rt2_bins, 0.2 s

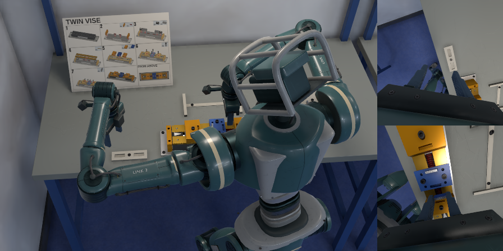R 321 -4 115, -1 -1 -100, 94 -34 0, 29. L 363 414 176, 0 0 -100, 66 -75 1, 61. Base. Camera -687 597 1409, 60 -26 -75, -41 -91 -1

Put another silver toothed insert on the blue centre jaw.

0 127 143 123 128 128 128 210 128 128 128 128 128 128 114 128 128 128
